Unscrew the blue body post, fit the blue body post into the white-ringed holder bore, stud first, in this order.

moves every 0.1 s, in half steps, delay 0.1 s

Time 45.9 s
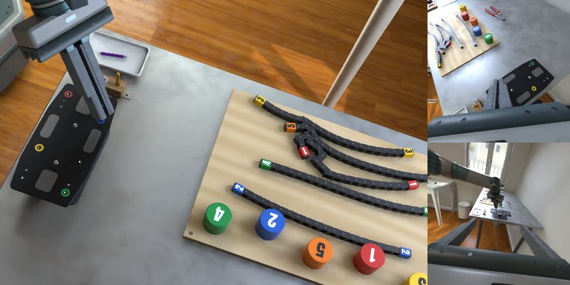C557 R384650420587530462464488408128e277695470 L493693378547582468442500418004e472629486

L500490504498448499500
L500488504498454499500
L498488503498462499500
L498488503498476499500
hold
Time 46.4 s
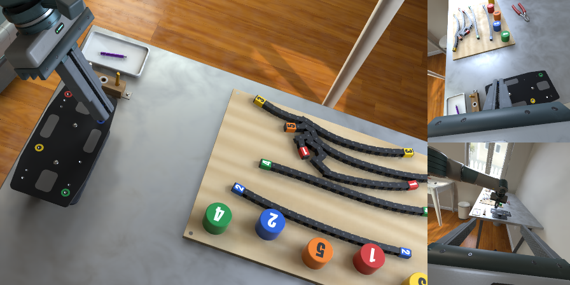C557 R384650420587530462464488408128e277695470 L493693378553583482467501406004e457628476

hold
hold
hold
L499488502498510499510
L497488501498520499500
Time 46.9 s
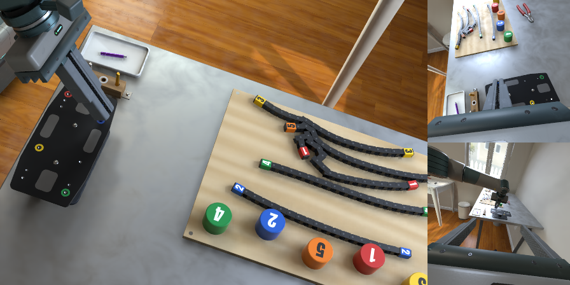C557 R384650420587530462464488408128e277695470 L493692378554582481467500406014e457627476

L498498503498534499500
L498506503500544500500
L499504502500550500500
L497500501500554500500
L496500502500554500500
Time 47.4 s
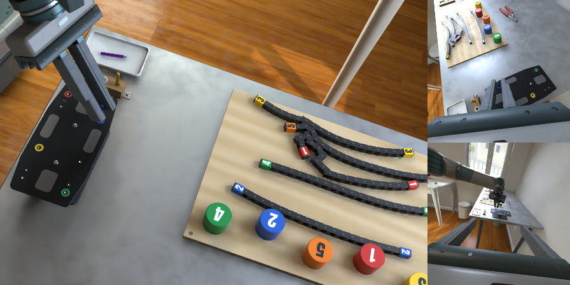C557 R384650420587530462464488408128e277695470 L493691377547582467442500418014e470629485

L496500502500554500500
L496500502499554502500
L497500501499556502500
L497498501499556502500
L497498501500556500500
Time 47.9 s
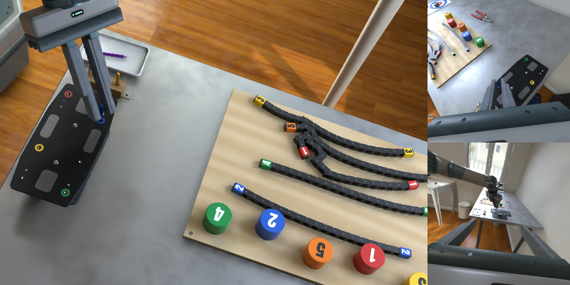C557 R384650420587530462464488408128e277695470 L492692377532582452416500445014e482630494

L497496501500554500500
L494498501500554500500
L496498502499554502500
L496498502499554502500
L496498502500554500500
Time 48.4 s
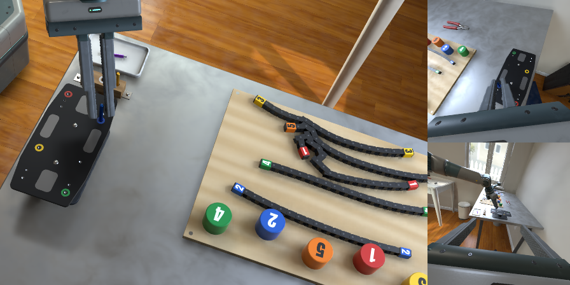C557 R384650420587530462464488408128e277695470 L492692377510582444402500483014e487630500

L496498502500556500500
L494498501500556500500
L496498502500556500500
L494496501499554502500
L494496501500554500500
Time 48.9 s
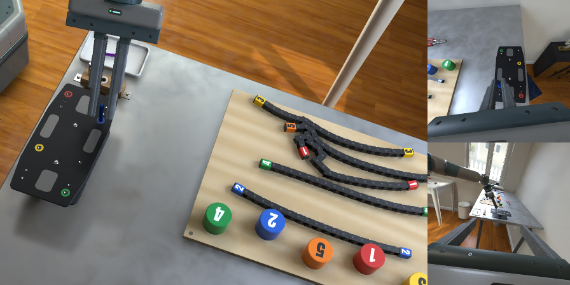C557 R384650420587530462464488408128e277695470 L491692377491582444401500516014e487631500

L493498503500548500500
L493496503498538499485
L496496502498516499500
L498496503498494499500
L499496502500472500500
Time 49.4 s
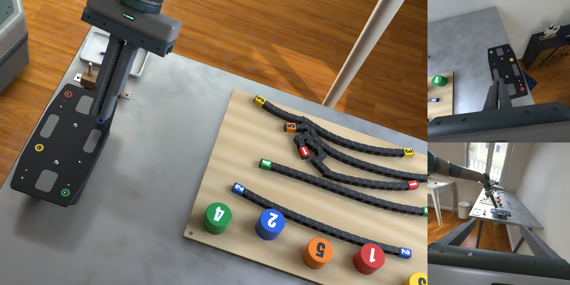C557 R384650420587530462464488408128e277695470 L491692377479582447407500536004e483631496

L501496503500458500500
L501496503500450500500
L501496503500448500500
L501496503499448502500
L501496503499446502500
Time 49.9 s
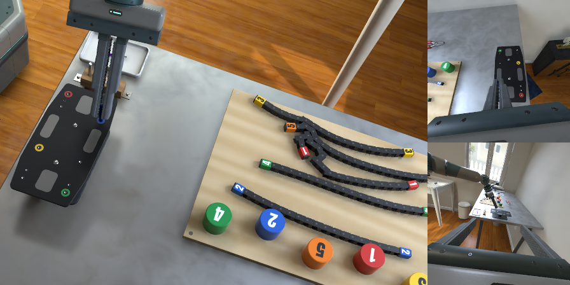C557 R384650420587530462464488408128e277695470 L491692377497582443400501505004e487630501

L501496503499446502500
L501496503499446502500
L501496503499446502500
L501496503499446502500
L501496503500446500500
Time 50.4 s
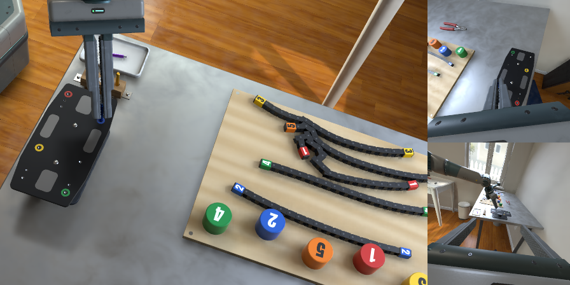C557 R384650420587530462464488408128e277695470 L492692377520582447406500465004e486629499

L500494504500446500500
L500494504498446499500
L500494504497446501500
L500494504497446501500
L500492504499446502500
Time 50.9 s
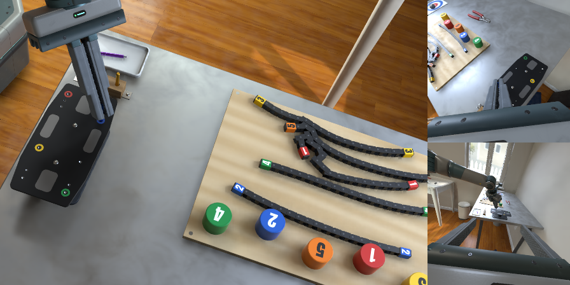C557 R384650420587530462464488408128e277695470 L492692377537582456423500436004e479629492

L500492504500446500500
L500492504500446500500
L500490504498446499500
L500490504498448499500
L500488504498454499500
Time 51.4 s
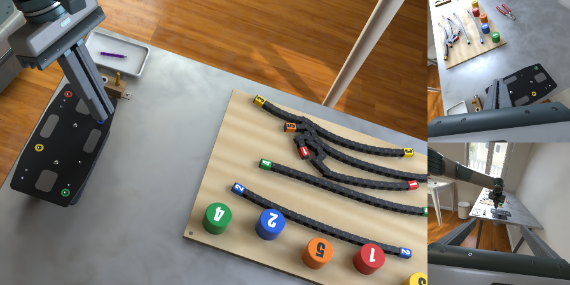C557 R384650420587530462464488408128e277695470 L493693378551582475454501411004e466628481

L498488503498462499500
L498488503498476499500
hold
hold
L498488503
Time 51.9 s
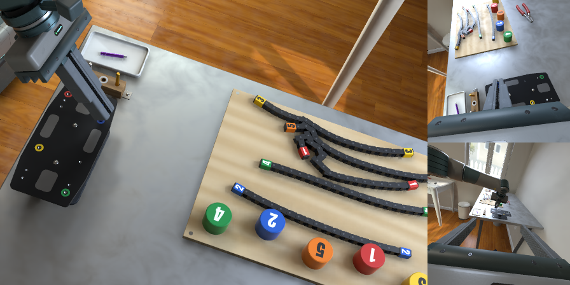C557 R384650420587530462464488408128e277695470 L493693378553583482467501406004e456627476

hold
hold
L496488502498508499511
L496488502498518499500
L495496504498532499500
L498506503500544500500
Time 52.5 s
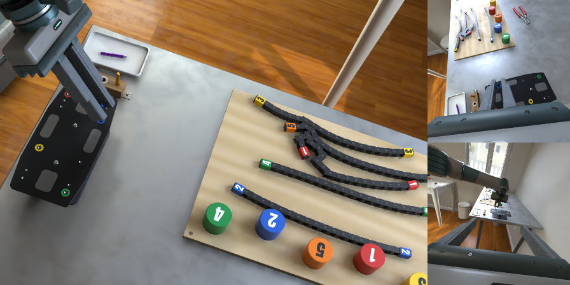C557 R383650420587530462464488408128e277695470 L492691378552582477460500408015e461627478

L501506503500552500500
L499502502500554500500
L499500502500554500500
L497498501500554500500
L497500501500554500500
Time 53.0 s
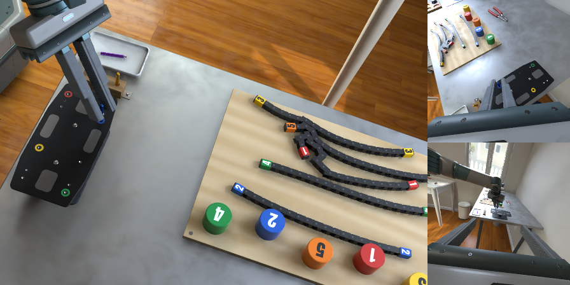C557 R384650420587530462464488408128e277695470 L492691377540582459428501430015e476628489

L496500502499556502500
L496500502499556502500
L496498502499556502500
L496498500499554502500
L496498500500554500500
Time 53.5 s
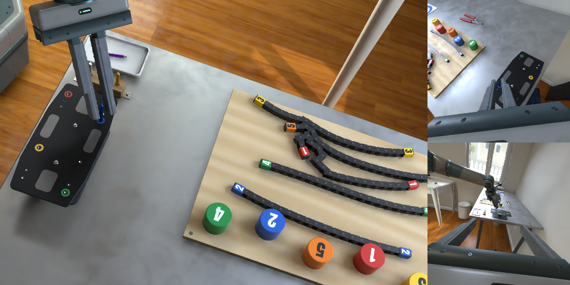C557 R384650420587530462464488408128e277695470 L492692377522582447408500462015e485629497

L497498501500554500500
L496498502500554500500
L496496502500554500500
L496498502499554502500
L494498501500556500500
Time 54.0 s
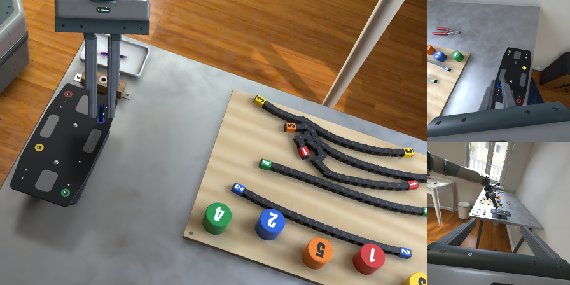C557 R384650420587530462464488408128e277695470 L491692377504582443400500494015e488630501

L496498502500556500500
L494498501500556500500
L493496503499554502500
L493496503499548502500
L496496502498538499485
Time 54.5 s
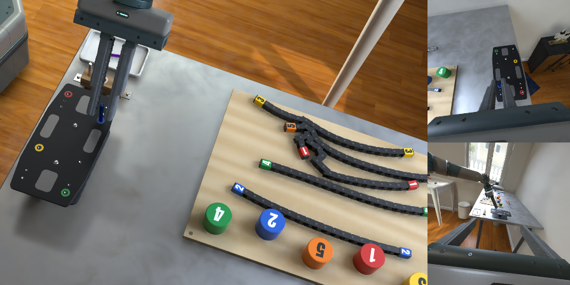C557 R384650420587530462464488408128e277695470 L491692377482582446405499530015e484631497

L496496502498516499500
L498496503498494499500
L498498503500472500500
L501498503500458500500
L501498503500450500500
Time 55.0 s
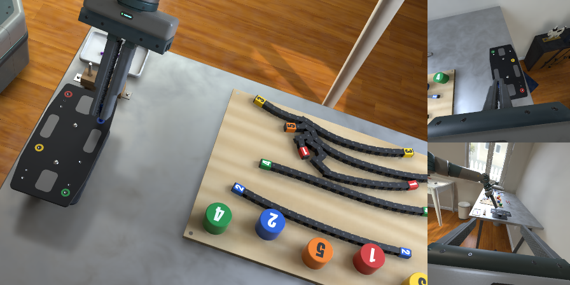C557 R384650420587530462464488408128e277695470 L491692377487582444403500523004e485631498

L501496503500448500500
L501496503500446500500
L501496503500446500500
L501496503499446502500
L501496503499446502500
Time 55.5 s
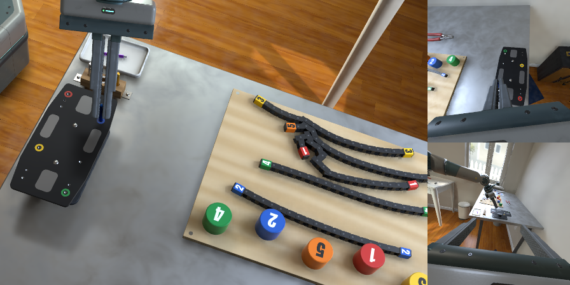C557 R384650420587530462464488408128e277695470 L492692377508582443401501486004e488629501

L501496503499446502500
L501496503500446500500
L501496503499446502500
L500496504499446502500
L500494504499446502500
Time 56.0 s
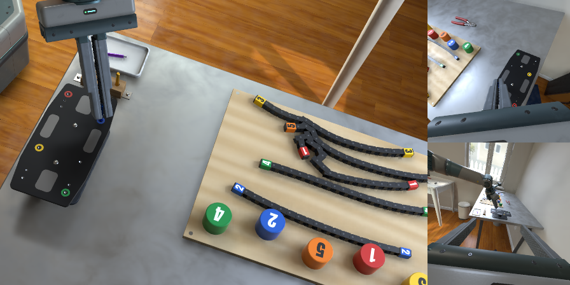C557 R384650420587530462464488408128e277695470 L492692377526582449411500455004e484628496

L500494504500446500500
L500494504500446500500
L500494504498446499500
L500492504498446499500
L500492504497446501500
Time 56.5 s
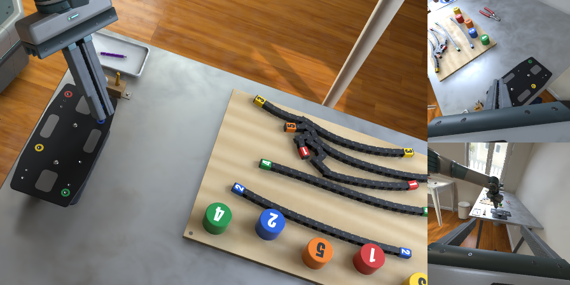C557 R384650420587530462464488408128e277695470 L493692377543582462433501425004e474628488

L500492504497446501500
L500490504498448499500
L500490504498454499500
L498490503498462499500
L498488503498476499500
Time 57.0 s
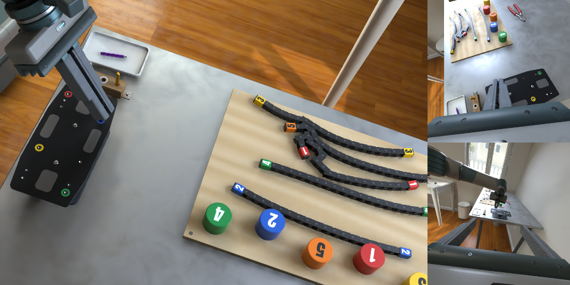C557 R384650420587530462464488408128e277695470 L493692378553582479462501407004e460627478

hold
L498488503498496499500
hold
hold
L496490502498510499510
L497490501498520499500
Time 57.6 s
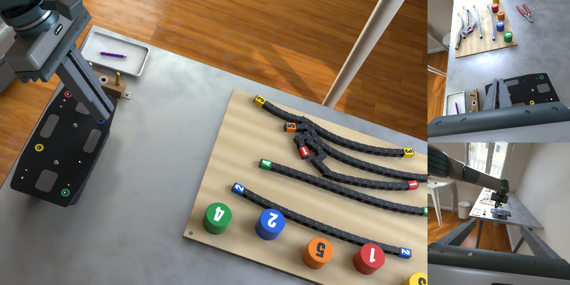C557 R384650420587530462464488408128e277695470 L493692378554582482467500405004e457626476

L496494502498534499500
L498506503500544500500
L501506503500550500500
L499502502502552501500
L496500502500554500500e566498549
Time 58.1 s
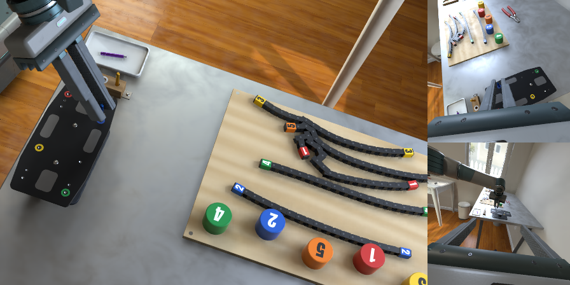C557 R384650420587530462464488408128e277695470 L493692377548582468445500416014e471628485

L496498502500554500500
L496498502499556502500
L496500502501556503500
L497498501501554503500
L497498501500554500500
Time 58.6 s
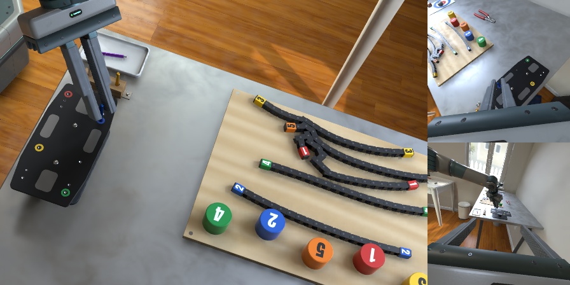C557 R384650420587530462464488408128e277696469 L492692377531582452416500445014e482627494

L497498501500554500500
L494498501500556500500
L496498502499554502500
L496498502499554502500
L497498501499554502500
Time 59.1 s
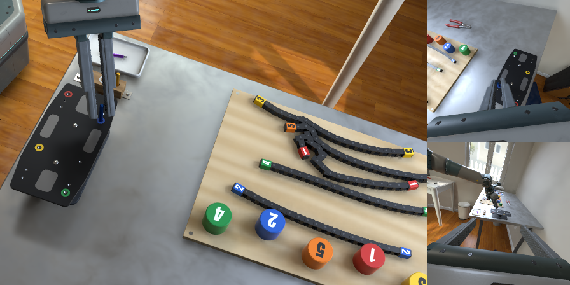C557 R384650420587530462464488408128e277696469 L492692377514582445403500475014e488628500

L494498501500556500500
L494498501500556500500
L496498502498556499500
L496498502498554499500
L495498504498554499500
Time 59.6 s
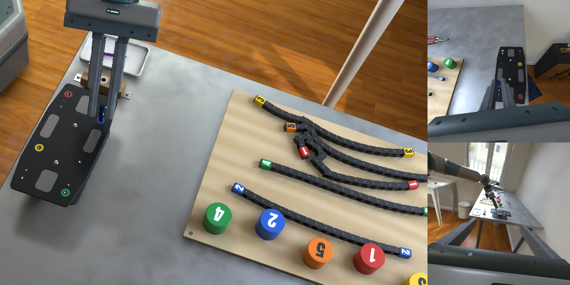C557 R384650420587530462464488408128e277696469 L491692377493582444401500513014e487630500

L493496503500548500500
L495498504500538500485
L496498502500516500500
L499498502498494499500
L499498502498472499500
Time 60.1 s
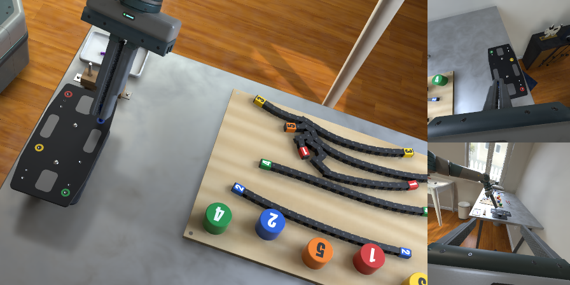C557 R384650420587530462464488408128e277696469 L491692377479582447407500536004e483630496

L500498500498458499500
L502498501500450500500
L502496501499448502500
L502496501499446502500
L502496501499446502500
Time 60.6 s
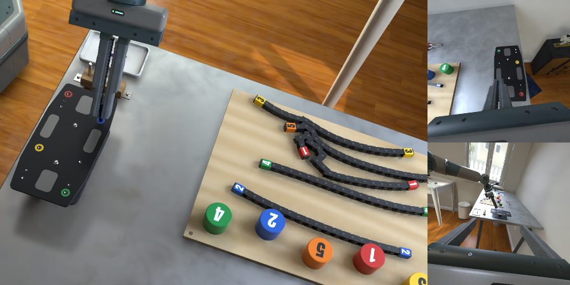C557 R384650420587530462464488408128e277696469 L491692377495582443400500509004e488629501

L502496501499446502500
L501496503499446502500
L501496503498446499500
L501496503498446499500
L501496503500446500500
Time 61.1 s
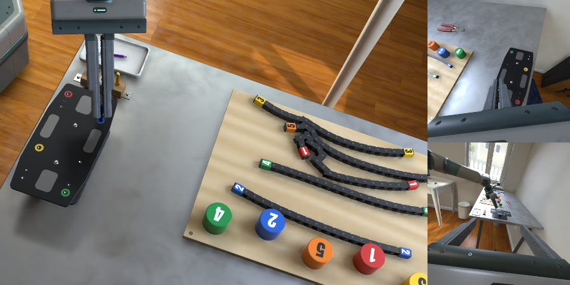C557 R384650420587530462464488408128e277696469 L492692377516582445404501472004e487627498

L501496503499446502500
L501496503499446502500
L501494503497446501500
L501494503498446499500
L501494503498446499500
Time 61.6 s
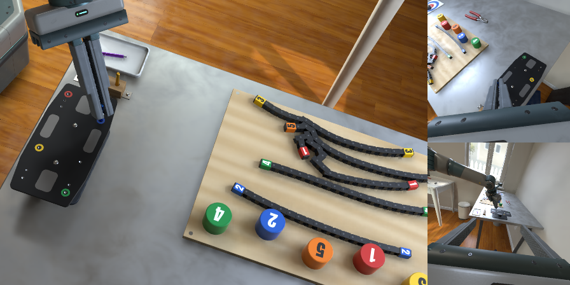C557 R384650420587530462464488408128e277696469 L492692377535582455421500439004e479627491

L501494503498446499500
L501492503498446499500
R499498502 L501492503497446501500
L500492504498448499500
L500490504498454499500
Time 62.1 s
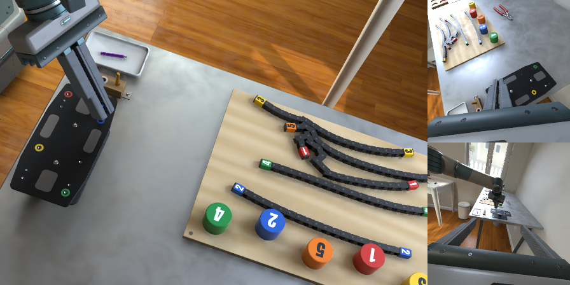C557 R384650420587530462464488408128e277696469 L493692378549582471448501414004e466626481

L500490504498462499500
L500490504498476499500
hold
hold
hold
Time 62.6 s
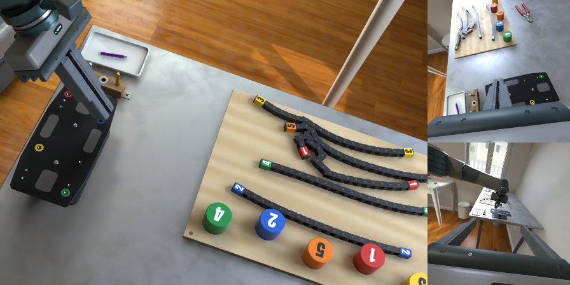C557 R384650420587530462464488408128e277696469 L493692378554582482467501406004e457626476

hold
L499490502498508499510
L499490502498518499500
L496496502498532499500
L498504503500544500500
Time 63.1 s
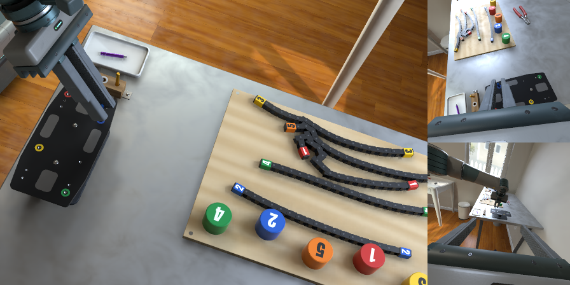C557 R383650420587530462464488408128e277696469 L493691378553582477460500408014e462625478

L499504502500552500500
L497502501500554500500
L497500501500556500500
L494500501499554502500
L497498501499554502500
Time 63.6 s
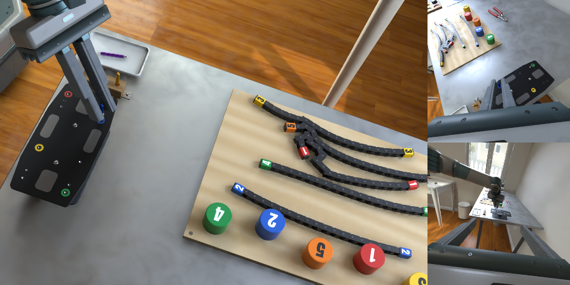C557 R384650420587530462464488408128e277696469 L492692377540582459428500431014e476626488

L497498501499554502500
L497498501502556501500
L496498502500556500500
L496498502500556500500
L494498501499554502500
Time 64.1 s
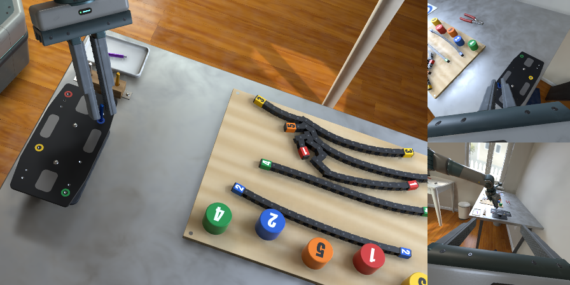C557 R384650420587530462464488408128e277696469 L492692377524582448409501458014e485627497

L497498501499554502500
L497498501499554502500
L497498501500554500500
L494496501500554500500
L493498503500556500500
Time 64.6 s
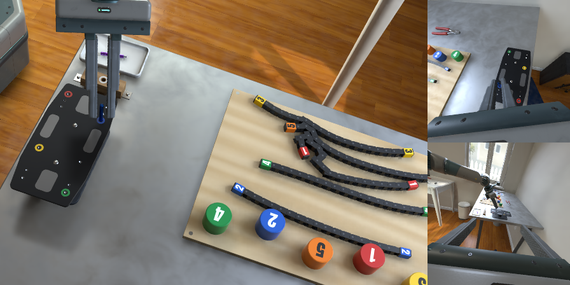C557 R384650420587530462464488408128e277696469 L492692377504582443400500494014e488628501

L494498501500556500500
L496498502498556499500
L494496501498554499500
L493496503497548501500
L495496504500538500485
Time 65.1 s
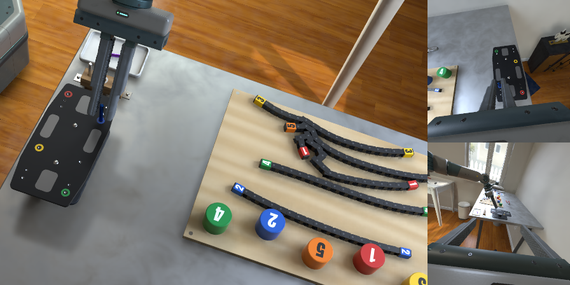C557 R384650420587530462464488408128e277696469 L491692377483582445405500530014e485630497

L495498504500516500500
L498498503500494500500
L499498502500472500500
L501498503500458500500
L501498503500450500500
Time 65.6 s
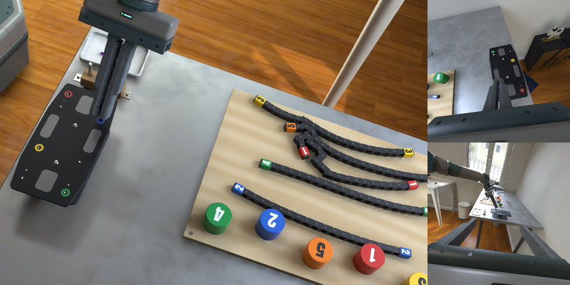C557 R384650420587530462464488408128e277696469 L491692377485582445404500527004e485630498

L501498503500448500500
L501498503499448502500
L501498503499446502500
L501498503499446502500
L501496503499446502500
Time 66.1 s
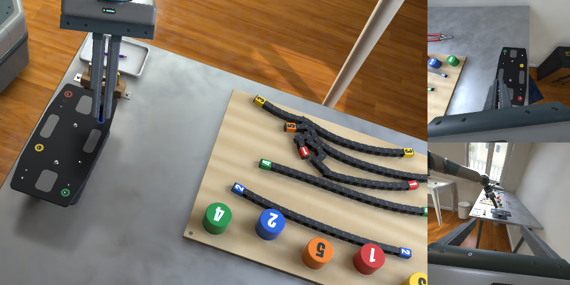C557 R384650420587530462464488408128e277696469 L492692377506582443400500490004e488628501

L501496503500446500500
L501496503500446500500
L501496503500446500500
L500496504499446502500e465490462
L500496504499446502500
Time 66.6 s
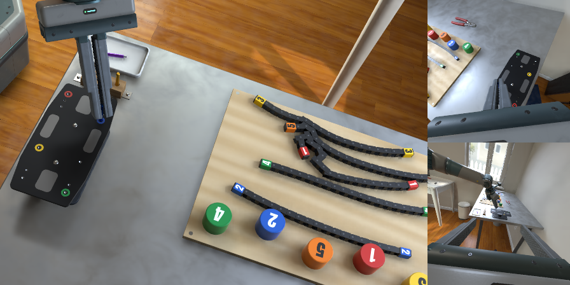C557 R384650420587530462464488408128e277696469 L492692377528582450412501452004e484626496

L500496504499446502500
L500494504499446502500
L500494504500446500500
L500494504500446500500
L500494504498446499500
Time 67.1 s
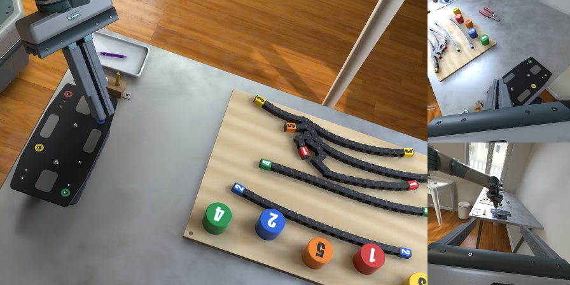C557 R384650420587530462464488408128e277696469 L493692377543582462433501426004e475625487

L500492504498446499500
L500492504498446499500
L500492504497452501500
L498490503497462501500
L498490503498476499500
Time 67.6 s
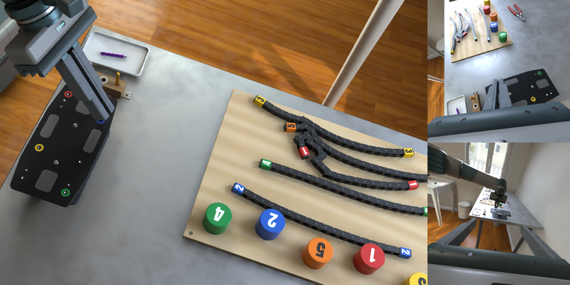C557 R384650420587530462464488408128e277696469 L493692378553582479462500407004e460625477

L498490503498488499500
hold
hold
hold
L498490503498510499510
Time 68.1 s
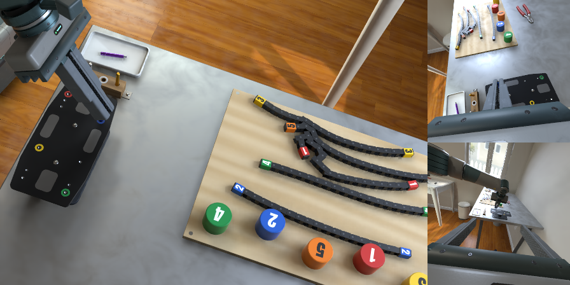C557 R384650420587530462464488408128e277696469 L493692378554582482468500405004e457625475

L497492501498520499500
L498496503500534500500
L498504503500544500500
L499504502500550500500
L497502501500554500500
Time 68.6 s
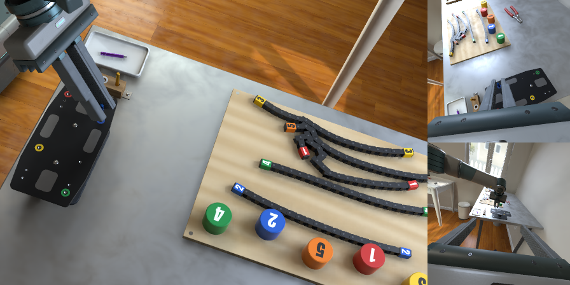C557 R384650420587530462464488408128e277696469 L493691377549582470448500415014e468625482

L496500502502554501500
L496498502501554503500
L496500502501554503500
L497498501499554502500
L497498501500556500500
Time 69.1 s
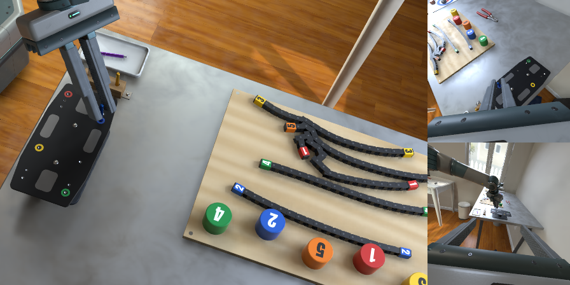C557 R384650420587530462464488408128e277696469 L492692377533582454419500442014e480625492

L497498501500556500500
L497498501500556500500
L494498501499554502500
L496498502499554502500
L496498502499554502500
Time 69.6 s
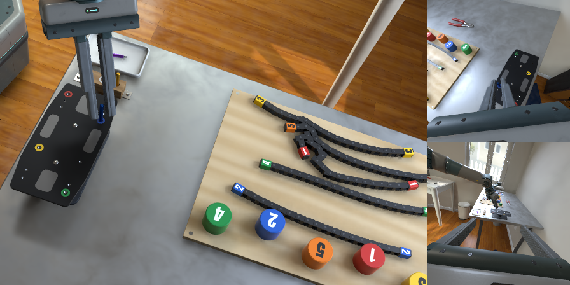C557 R384650420587530462464488408128e277696469 L492692377516582445404500472014e487626499

L496498502500554500500
L494498501498554499500
L494496501498556499500
L496496502499556502500
L496498502499556502500
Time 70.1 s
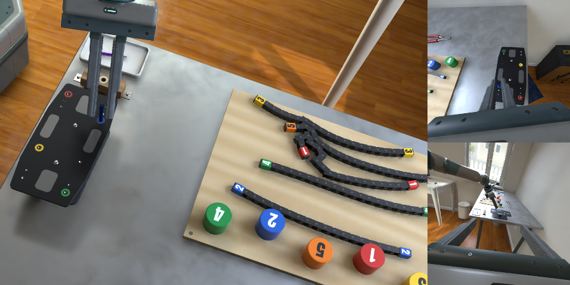C557 R384650420587530462464488408128e277696469 L491692377495582443400500509014e488628500

L496498502500554500500
L493498503498548499500
L496496502498536499485
L496496502498516499500
L498498503500494500500
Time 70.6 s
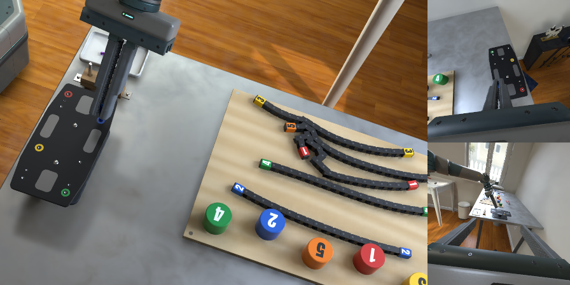C557 R384650420587530462464488408128e277696469 L491692377478582447407500537004e483629496

L499498502500474500500
L501498503500458500500
L501498503500450500500
L501498503500448500500
L501498503500446500500
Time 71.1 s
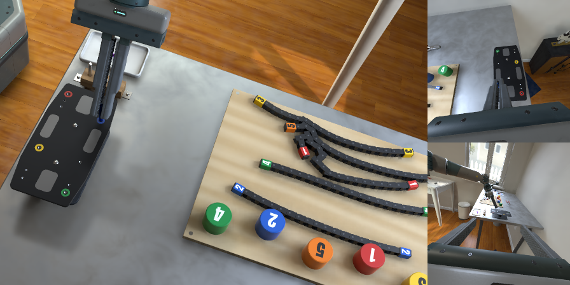C557 R384650420587530462464488408128e277696469 L491692377493582443401500512004e488628500

L501498503500446500500
L501496503499446502500
L501496503499446502500
L501496503499446502500
L501496503499446502500
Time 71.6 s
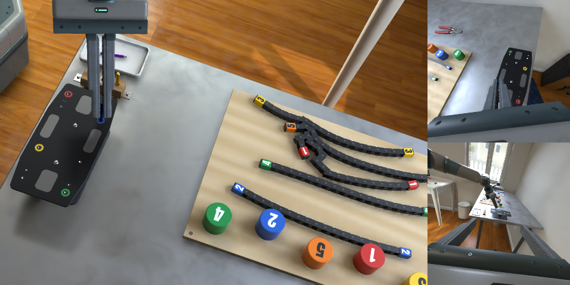C557 R384650420587530462464488408128e277696469 L492692377514582445403501476004e488625499

L501496503499446502500
L501496503499446502500
L501496503500446500500
L501496503500446500500
L500494504500446500500
